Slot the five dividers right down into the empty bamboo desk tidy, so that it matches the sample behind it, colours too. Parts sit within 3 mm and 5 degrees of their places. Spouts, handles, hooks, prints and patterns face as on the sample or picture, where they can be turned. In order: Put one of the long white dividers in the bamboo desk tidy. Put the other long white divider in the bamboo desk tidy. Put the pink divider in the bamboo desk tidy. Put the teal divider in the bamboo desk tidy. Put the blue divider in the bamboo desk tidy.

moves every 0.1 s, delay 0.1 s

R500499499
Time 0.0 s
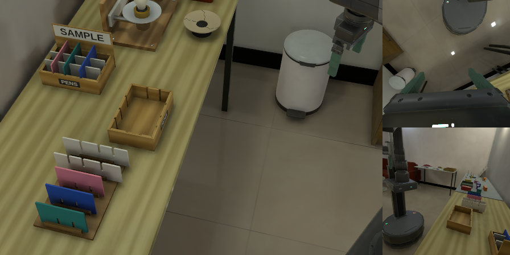C548 R595709493500600500432500426110e608609411

B504503500
B513510500
B525520500
B536529500
B542534500
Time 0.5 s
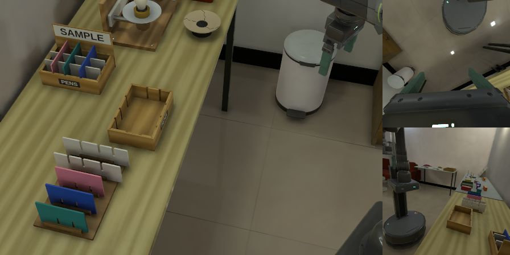C548 R587709494500600500432500427110e601609411

B544535500
B540532500
B533526500
B521517500
B509507500
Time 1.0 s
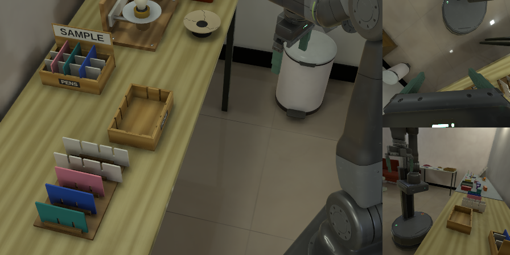C548 R559709496500600500432500426110e574610413

hold
hold
hold
hold
R499500499
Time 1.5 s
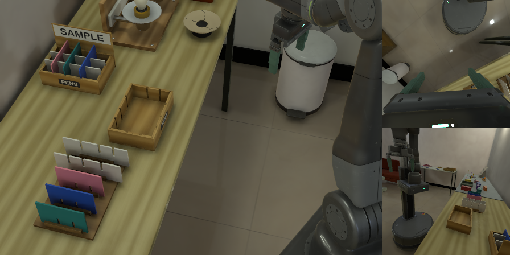C548 R559709496500600500432500426110e571609414

hold
hold
R497499498
R492499497500499500460
R480499495500498500460
R468500493500496500460
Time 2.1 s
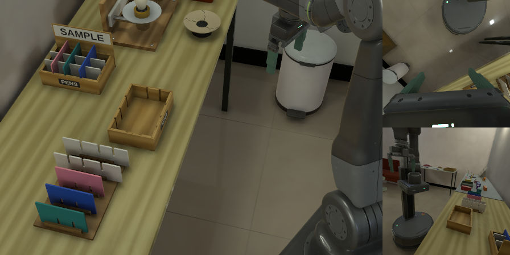C548 R557709496500600500433500426110e571609413

R454500489500495500500
R444500487500494500460
R439499486500494500460
R439499486500493501465
R439499487500493501500
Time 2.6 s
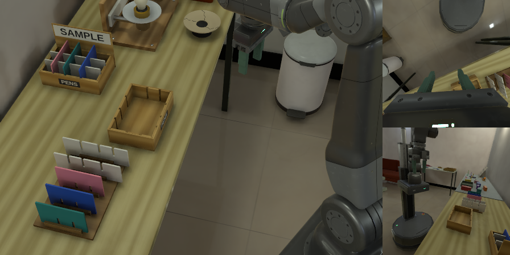C548 R532709491501600500440501420045e563611413

R439500487500493501500
R438500486500493501500
R439499486500494501500
R439499486500494500500
R439500487500493500500
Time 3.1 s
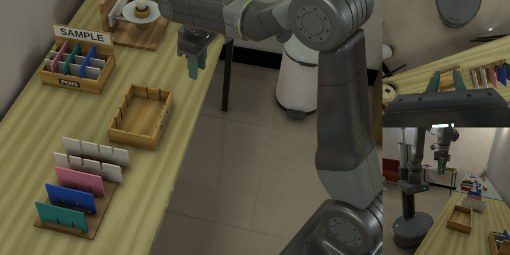C548 R499709485500600500450500413031e549614415

R439500487500493501500
R440500487500493501500
R440503486500493501500
R440509486500494501500
R441520487500494501500
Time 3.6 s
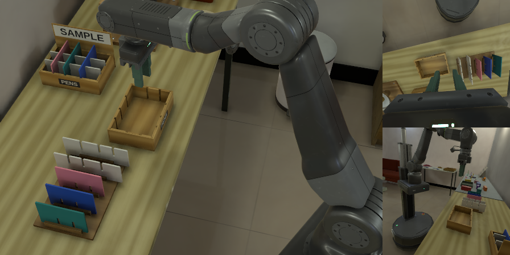C548 R466709478501600500462501408031e531623418

R443531488500494501500
R451541490500494500500
R461546492500495500500
R475546494500497501500
R487543497
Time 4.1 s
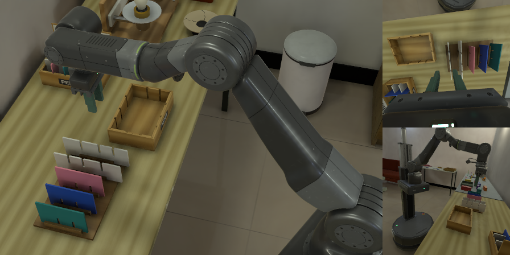C548 R437727473501600500471501404031e509641421

R495534499
R499526500
R501515500
R502506500
R502501500
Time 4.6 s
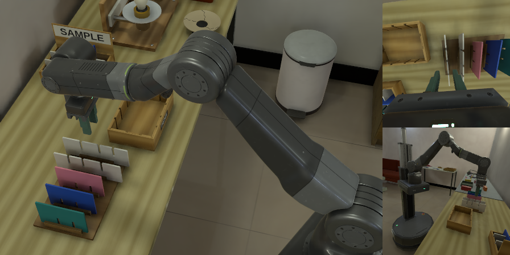C548 R433744472500600500472500404031e503649422

hold
R501499500
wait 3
R502498500
hold
hold
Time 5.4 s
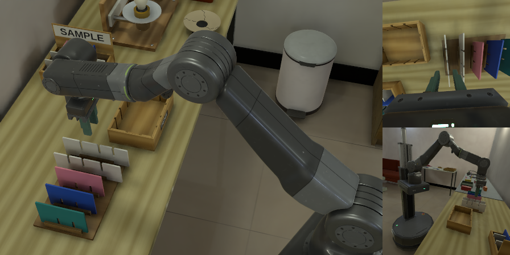C548 R434745472500600500472500404031e503649422

hold
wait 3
R502502499
R502506499
R501515498500499500500
R501524497
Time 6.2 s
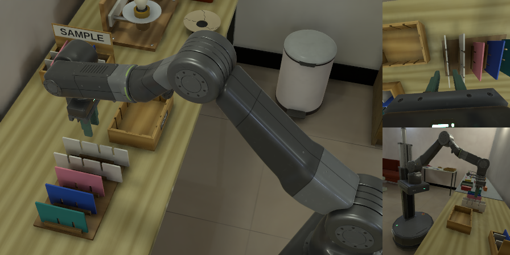C548 R434746472500600500472500404031e503649422

R501532497
R501533498
R501531499
R501526500500500500476
R501517500
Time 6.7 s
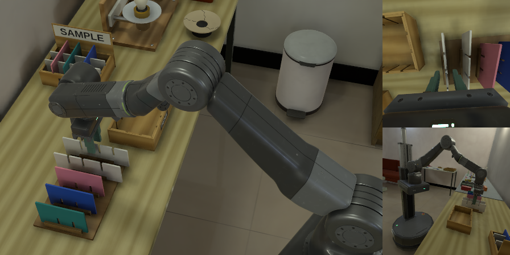C548 R434761471500600500473500404031e498655424

R501507500
R501502500
hold
hold
R501498500500500501495
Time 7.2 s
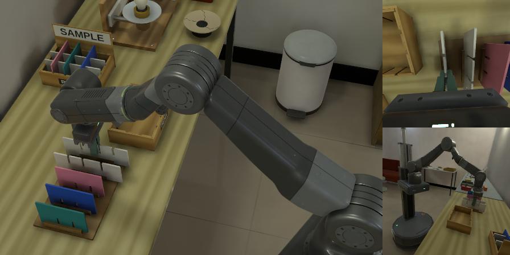C548 R434767471501600500473500404005e497658424

hold
R502499500500500500500
hold
R501499500
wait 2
R501496500
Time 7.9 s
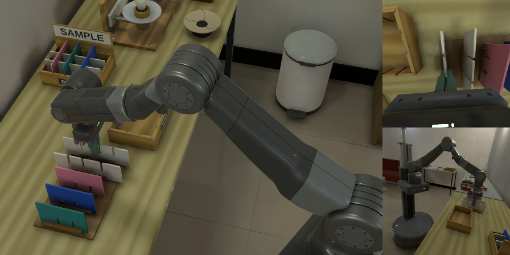C548 R434766471500600500473500404003e497658424

R501490500
R501478500
R502466501500502500500
R507457505500507500500
R512456510500513500500
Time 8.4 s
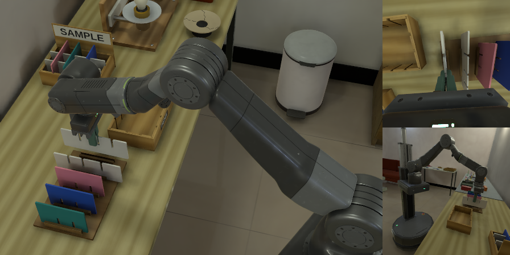C548 R434756471500600500471500404003e499654423

R519462517500522500500
R525472523500531500500
R530485528500536500500
R531494529500538500500
R532499530500539500500
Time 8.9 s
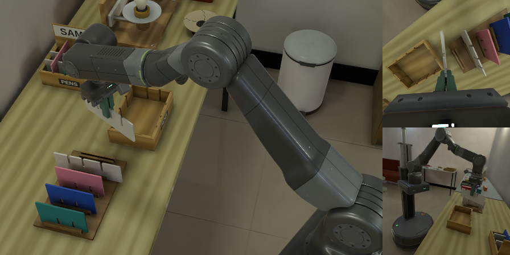C548 R444741481500600500433500426003e509644426

R531499530500540500500
R532499529500539500500
R531499528500538500500
R528500527501535500500
R525503523501531499500
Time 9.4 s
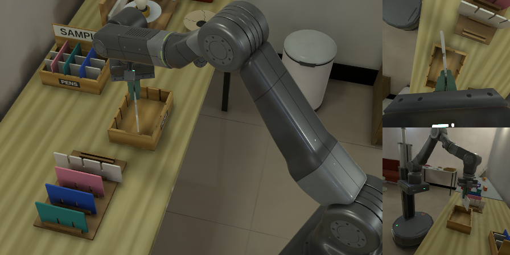C548 R462741498500600500400500495003e517641434

R519509517500523499500
R512515511500515500500
R506517505500508500500
R503516501500503500500
R501511500
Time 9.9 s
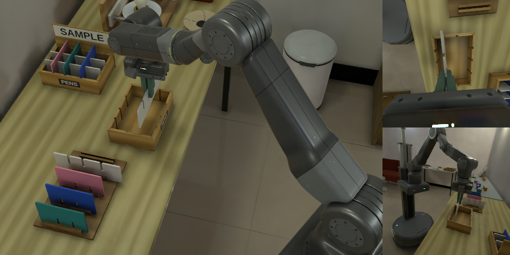C548 R470748505501600500404501527003e519644440

R501506499
hold
hold
R500499500
hold
hold
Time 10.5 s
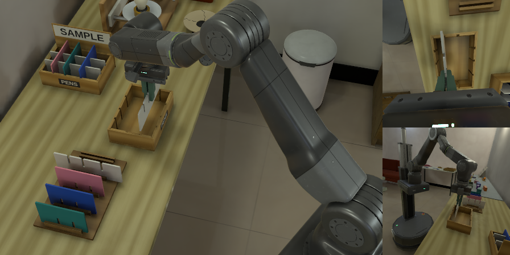C548 R470751505500600500404500527003e518645441

hold
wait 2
R501502499500501500500
R501505499
R500507499
R500507500
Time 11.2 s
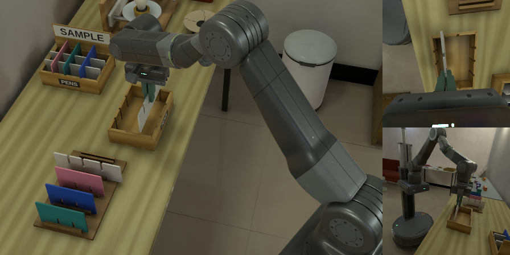C548 R470752505501600500404501528003e518646441

R501507499
R501508499
R501510499
R501514499
R500518499501500500500
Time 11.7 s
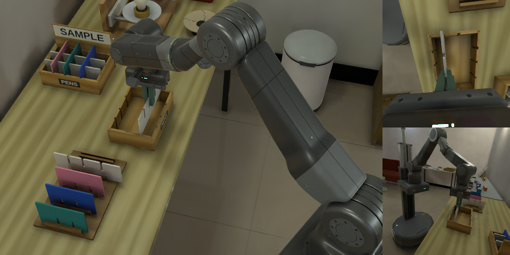C548 R470756505500600499404500527003e517648443

R501521498
R501523498
R501523498
R501520498
R501517498
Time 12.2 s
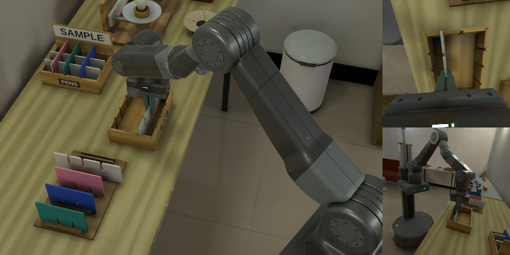C548 R470765505500600500404500527003e514652444

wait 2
R500507498
R500508498
R500509498
R501510498
hold
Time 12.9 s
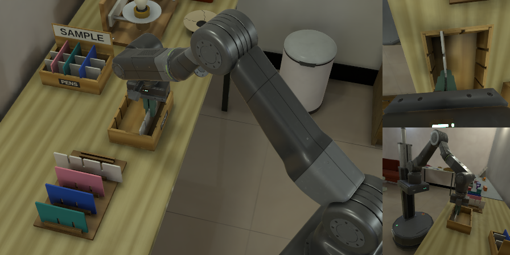C548 R470767505500600500404500527003e514653445

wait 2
R501505498500500500524
R501501498500500500528
R500500498
hold
R501498499
hold
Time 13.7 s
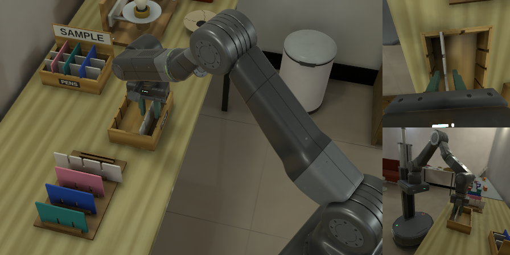C548 R469768505500600500404500527031e514653445

R501496500
R500491499
R500479499
R499467497500498500500
R494459492500493500500
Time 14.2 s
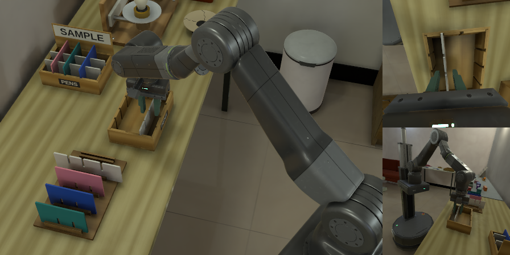C548 R470763505500600500404500527031e515651444

R488459484500486500500
R481468474500477500500
R474480466500469500500
R469491461500464500500
R468496459500461500500
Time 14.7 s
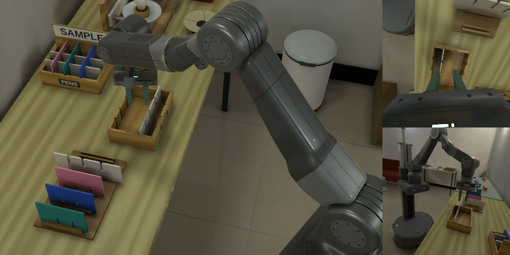C548 R463746497500600500400500501031e516642434

R468499458500461500500
R468500458500461500500
R468500459499461500500
R468500460499462500500
R471499463500465500500
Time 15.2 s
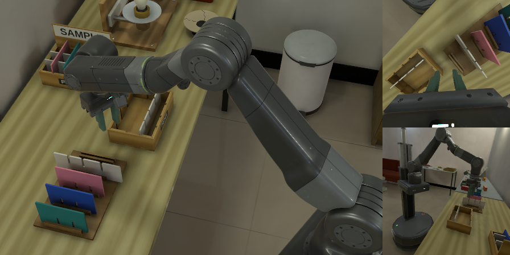C548 R443745473500600500429500430031e508643423

R475500467500470500500
R482503476500478500500
R489506485500485500500
R495507493500492501500
R499508497
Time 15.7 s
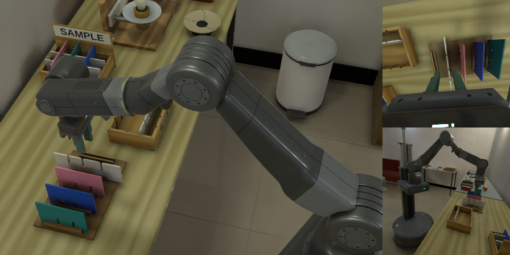C548 R431747458501600501470501405031e502646415

R501507499
R501504500499500500500
hold
R502499500500500500500
hold
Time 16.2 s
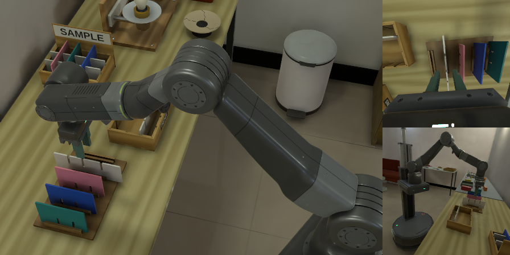C548 R430750458500600500473500404031e500648415

hold
R501502501
R500508501
R500518500
R500527500
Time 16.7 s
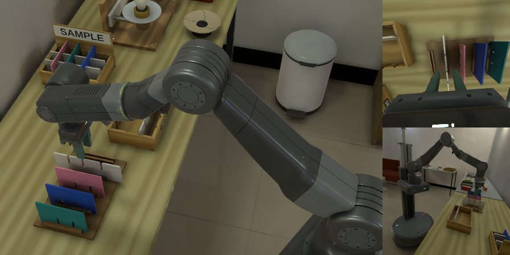C548 R430751458500600500473500404031e500648415

R501531500
R501529500500500500477
R501519500
R501509500
R501503500
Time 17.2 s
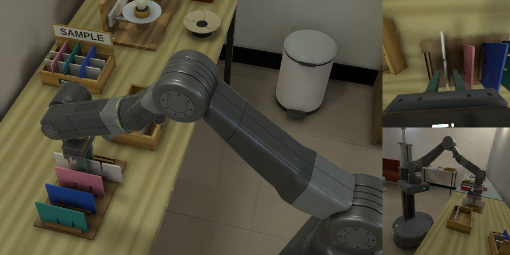C548 R430765458501600500473500404031e495655417

hold
R501499500
R501498500500500501494
hold
hold
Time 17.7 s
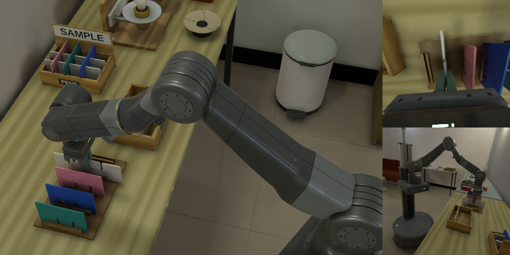C548 R430766458500600500473500404003e495656417

hold
R502496500
R502491500
R502479500500499500500
R502467502500498500500
R505457507500493500500
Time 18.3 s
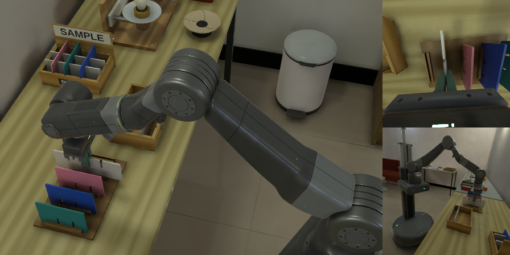C548 R430762458500600500473500404003e497653417

R510455515500487500500
R516461526500478500500
R522472534500470500500
R525485540500464500500
R526494543500462500500
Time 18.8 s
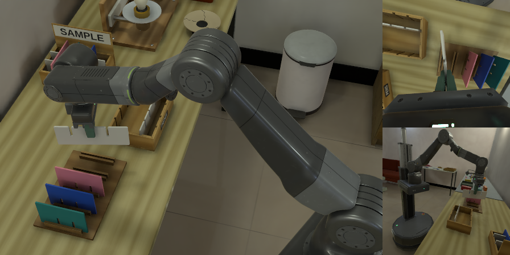C548 R436743468500600500504500400003e505644420

R527499544500461500500
R527499543500460500500
R527499543501460500500
R526499542501461500500
R524499538500464500500
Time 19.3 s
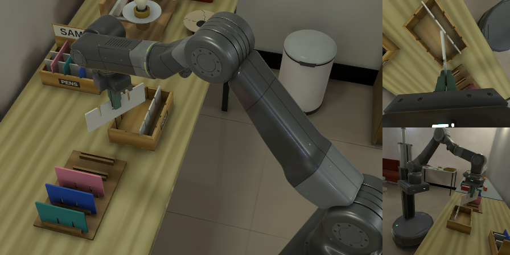C548 R450741491500600500569500428003e511645432

R521500533500469500500
R516504525501477500500
R511508516501484500500
R506510508500492500500
R502511503500497500500
